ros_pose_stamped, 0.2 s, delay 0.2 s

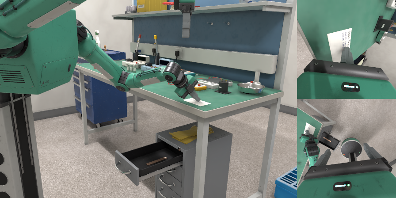R 614 24 1239, 0 0 -100, 0 -100 0, 110. L 672 364 915, 60 38 -70, 58 40 71, 0. Camera 645 -849 1256, -17 94 -28, 98 18 0
right_pose: {position: {x: 0.6141, y: 0.0235, z: 1.2390}, orientation: {x: 1.000, y: 0.001, z: -0.001, w: 0.001}}
right_gripper: {position: 0.1100}
left_pose: {position: {x: 0.6723, y: 0.3641, z: 0.9152}, orientation: {x: 0.435, y: 0.814, z: 0.336, w: 0.190}}
left_gripper: {position: 0.0000}

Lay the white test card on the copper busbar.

right_pose: {position: {x: 0.6146, y: 0.0233, z: 1.2385}, orientation: {x: 1.000, y: 0.000, z: 0.000, w: 0.000}}
left_pose: {position: {x: 0.6378, y: 0.3300, z: 0.9101}, orientation: {x: 0.437, y: 0.815, z: 0.330, w: 0.187}}
